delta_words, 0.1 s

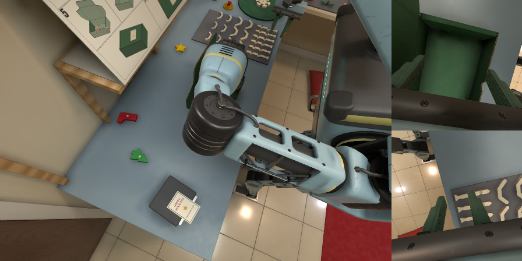R 370 533 707, -9 98 -19, -92 -1 39, 36. L 152 610 501, 13 95 28, 91 0 -42, 102. Base. Camera 726, 4 91 41, 100 -5 0

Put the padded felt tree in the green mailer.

R right 0 L left 16 up 23 near 44 tipaway 0 B500500500
